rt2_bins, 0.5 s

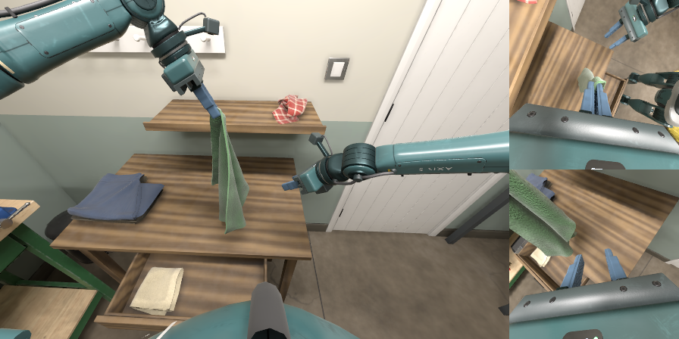R 518 -84 1050, 44 51 -73, 72 -69 -4, 40. L 527 119 1259, 9 -43 -90, -98 -19 -1, 3. Base. Head 3 40. Camera 114 4 1436, 76 4 -64, 5 -100 0

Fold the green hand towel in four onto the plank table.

0 127 138 115 158 105 174 163 131 128 130 159 134 121 255 128 128 128 128 128
